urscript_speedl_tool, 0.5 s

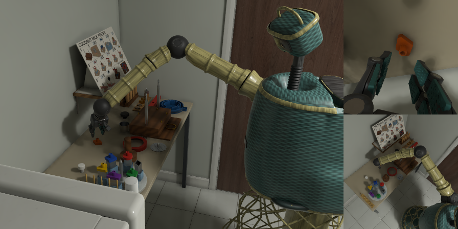R -389 917 1557, -27 85 45, -86 0 -51, 44. Camera 1005, 1 46 89, 100 -2 0

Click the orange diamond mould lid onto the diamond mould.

speedl(in_tool([-0.003, 0.000, 0.012, -0.01, -0.01, -0.02]), a=5)
rq_move(154)
